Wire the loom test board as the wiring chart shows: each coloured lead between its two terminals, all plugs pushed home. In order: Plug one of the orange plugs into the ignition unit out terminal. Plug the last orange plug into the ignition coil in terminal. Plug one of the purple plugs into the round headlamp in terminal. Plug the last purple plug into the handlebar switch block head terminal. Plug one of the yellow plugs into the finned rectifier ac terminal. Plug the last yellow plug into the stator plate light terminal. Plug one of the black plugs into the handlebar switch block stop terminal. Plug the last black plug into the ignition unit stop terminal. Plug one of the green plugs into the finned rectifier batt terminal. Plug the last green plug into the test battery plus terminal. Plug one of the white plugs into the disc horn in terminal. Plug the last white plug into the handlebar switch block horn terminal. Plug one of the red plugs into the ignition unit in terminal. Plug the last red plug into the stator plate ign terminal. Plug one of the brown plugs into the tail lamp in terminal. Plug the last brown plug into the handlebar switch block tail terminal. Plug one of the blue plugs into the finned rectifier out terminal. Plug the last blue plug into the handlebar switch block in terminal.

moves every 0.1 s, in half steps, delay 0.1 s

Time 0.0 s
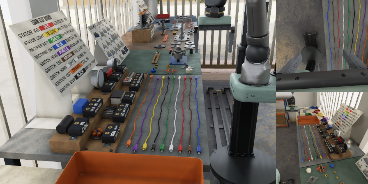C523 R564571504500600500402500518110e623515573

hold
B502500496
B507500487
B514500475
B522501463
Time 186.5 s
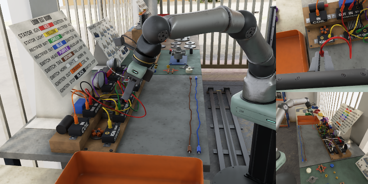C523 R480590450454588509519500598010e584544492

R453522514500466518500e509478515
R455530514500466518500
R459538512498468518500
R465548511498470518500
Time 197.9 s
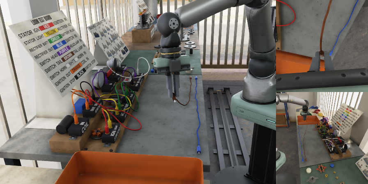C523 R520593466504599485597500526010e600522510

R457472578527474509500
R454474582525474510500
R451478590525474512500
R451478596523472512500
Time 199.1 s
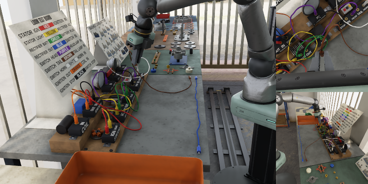C523 R488583528472593525566500575010e593519523

R451506600509478513500
R451508596509480513500
R451512598507478515500
R451518598507476515500
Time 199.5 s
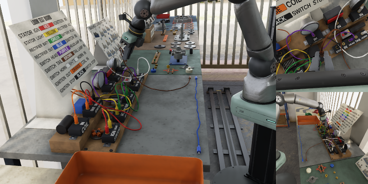C523 R477585550459588526553500585010e589519531

R451524596507476515500
R453530590507476515500
R460540581506476517500
R465548569504476516500
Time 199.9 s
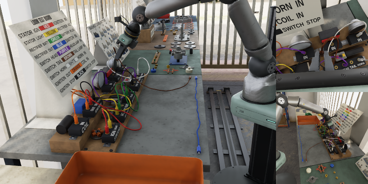C523 R466591571446581521536500593010e583520541

R475550550503478512500
R483550533501480510500
R491544515501486508500
R495536508501490506500
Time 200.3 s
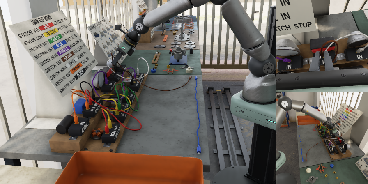C523 R462602581436576514521500598010e579522553

R500520500
hold
hold
hold
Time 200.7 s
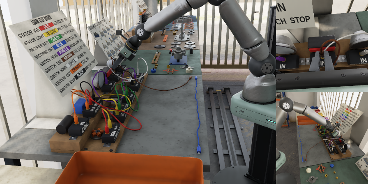C523 R461605582434574512518500598010e579522555

hold
hold
hold
R500502502
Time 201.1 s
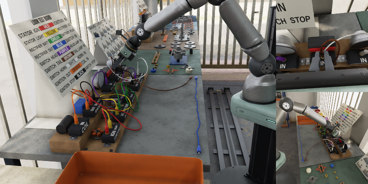C523 R461605582434574512518500598010e579522555

R500508502500500502500
R502514502500500504500
R502516500500500504500
R500512498
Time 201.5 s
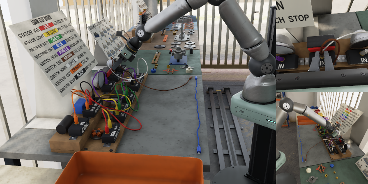C523 R462607582433573512518500598010e579522556

R500512500
R500514500
R500516500
R500518500
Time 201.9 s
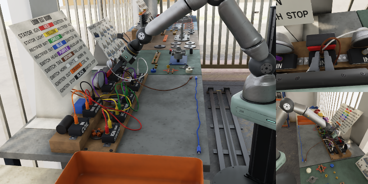C523 R461610582432572512518500598010e578523557

R500524500
R500528500
hold
hold
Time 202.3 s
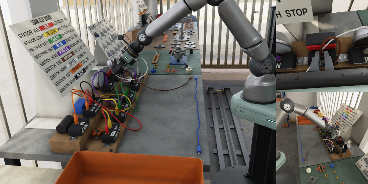C523 R461611582431571512518500598011e578523557

hold
hold
hold
R502508500
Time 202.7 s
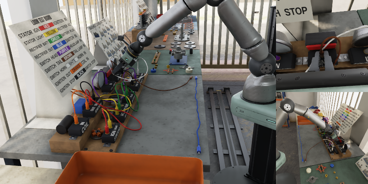C523 R461611582431571512518500598010e578523557

R502500500
R502498500
hold
hold
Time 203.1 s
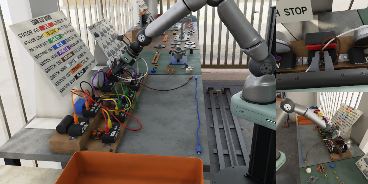C523 R461611582432573512518500598010e578523557

R502498500500500500510
R502498500500500500509
hold
hold
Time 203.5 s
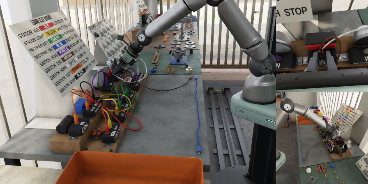C523 R462611582432572512518500598019e578523557

hold
hold
hold
hold
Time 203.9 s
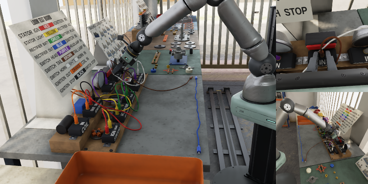C523 R462611582432572512518500598019e578523557

hold
R508476499500498496500
R518450498499498490500
R527426494497494484500
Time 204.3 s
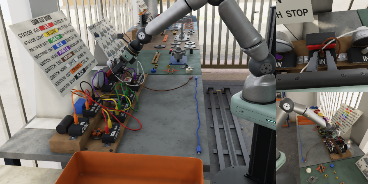C523 R464606582435575511517500599019e581521555

R529418495496488478500
R526418496496482474500
R524428498499480472500
R526442498499478472500
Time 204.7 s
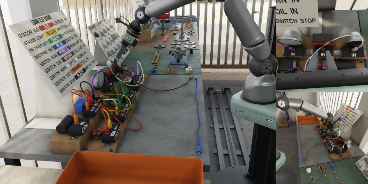C523 R469588581449586503505500600019e585519556

R530454499501476470500
R538470502503476470500
R546482502503476472500
R556492503503476472500
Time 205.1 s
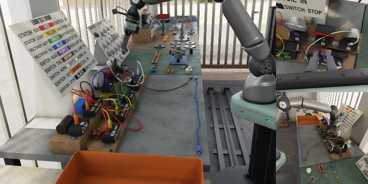C523 R478581581469595496487500599019e584520559

R560500506505476472500
R564504506507476472500
R570508506507476472500
R572514505509478473500
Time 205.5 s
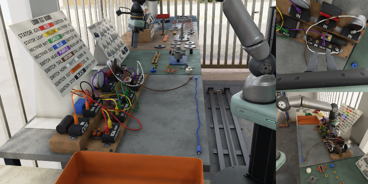C523 R492581582490599497469500595019e585519559

R576518507511478473500
R578520507513476473500
R580522507512476475500
R580524507512476475500
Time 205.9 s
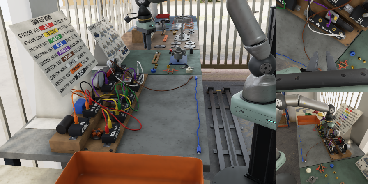C523 R509586583509599505452500588019e591515557

R580524507514476475500
R580528507516476475500
R577530509518476478500
R575534509518476478500
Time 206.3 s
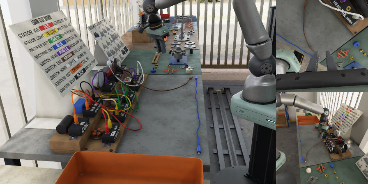C523 R527592585524595520437500577019e598512555

R573536509518478480500
R569540510520478480500
R567542510520476480500
R561548510522476482500
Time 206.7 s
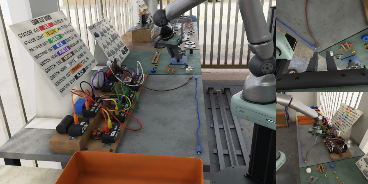C523 R543601587533586539424500565019e604510552

R557554511522478484500
R549558513521478486500
R539560512519480488500
R529558511517484490500
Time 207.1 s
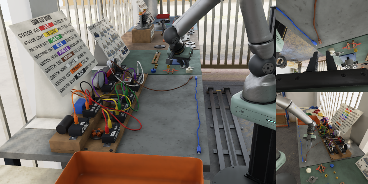C523 R554613590534574557414500551019e602511550

R519552510515488491500
R511542507511490495500
R505532507506494497500
R504516504504496498500
